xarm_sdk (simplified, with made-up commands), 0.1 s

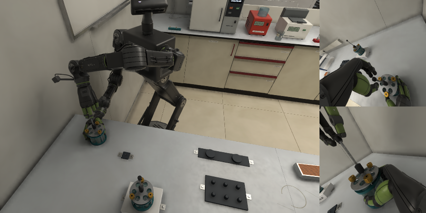R 515 86 37, 30 88 -36, 95 -28 12, 72, tips 15 10 124, 21 103 125, 4 90 126, -12 93 122, -27 93 108. L 514 83 204, 0 -1 -100, -39 -92 1, 22, tips 15 -29 124, 24 -65 125, 6 -66 126, -10 -41 65, -22 -39 59. Base. Camera 726 740 824, -54 -49 -69, -68 73 1
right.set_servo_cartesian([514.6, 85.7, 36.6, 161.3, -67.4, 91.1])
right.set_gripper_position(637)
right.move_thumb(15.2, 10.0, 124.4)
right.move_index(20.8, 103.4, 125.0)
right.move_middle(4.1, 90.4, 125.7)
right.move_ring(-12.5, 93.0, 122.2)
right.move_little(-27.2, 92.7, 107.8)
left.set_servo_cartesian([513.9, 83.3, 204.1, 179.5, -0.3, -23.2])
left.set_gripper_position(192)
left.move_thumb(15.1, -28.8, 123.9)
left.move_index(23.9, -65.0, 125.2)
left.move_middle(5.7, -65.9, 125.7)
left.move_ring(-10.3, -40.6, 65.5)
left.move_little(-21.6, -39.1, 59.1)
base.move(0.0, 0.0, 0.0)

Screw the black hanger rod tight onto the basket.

right.set_servo_cartesian([514.5, 85.4, 36.7, 160.5, -67.1, 91.8])
right.set_gripper_position(506)
right.move_thumb(14.5, 35.5, 121.3)
right.move_index(21.9, 92.6, 128.3)
right.move_middle(3.8, 82.3, 124.9)
right.move_ring(-12.5, 89.6, 122.1)
right.move_little(-27.1, 92.8, 107.7)
left.set_servo_cartesian([513.1, 83.7, 205.0, 180.0, -0.1, -23.2])
left.set_gripper_position(146)
left.move_thumb(15.1, -32.8, 123.9)
left.move_index(23.9, -61.0, 125.2)
left.move_middle(6.7, -59.9, 124.7)
left.move_ring(-10.4, -40.6, 65.3)
left.move_little(-21.0, -39.0, 58.7)
base.move(-0.1, 0.1, 0.0)
